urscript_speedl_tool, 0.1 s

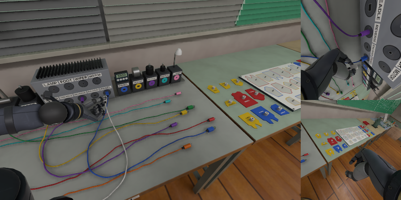R 488 205 143, -20 97 16, 64 1 77, 13, tips 15 27 125, 15 67 126, 7 43 74, -10 40 66, -22 39 60. L -213 422 453, 62 5 79, 21 -97 -10, 4, tips 16 -33 124, 16 -59 125, 7 -44 65, -10 -43 58, -22 -41 53. Base. Head 20 43. Camera 1295, 0 68 74, 100 0 0

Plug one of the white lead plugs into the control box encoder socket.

speedl(in_tool([0.000, 0.000, 0.000, 0.00, 0.00, 0.00]), a=5) # right
rq_move(220) # right
set_thumb([0.000, 0.000, 0.000]) # right
set_index([0.000, 0.000, 0.000]) # right
set_middle([0.000, 0.000, 0.000]) # right
set_ring([0.000, 0.000, 0.000]) # right
set_little([0.000, 0.000, 0.000]) # right
speedl(in_tool([0.089, -0.070, -0.058, -0.03, 0.37, -0.56]), a=5) # left
rq_move(255) # left
set_thumb([0.000, 0.000, 0.000]) # left
set_index([0.000, 0.000, 0.000]) # left
set_middle([0.000, 0.000, 0.000]) # left
set_ring([0.000, 0.000, 0.000]) # left
set_little([0.000, 0.000, 0.000]) # left
set_base([0.000, 0.000, 0.00])
set_head([0.00, 0.00])
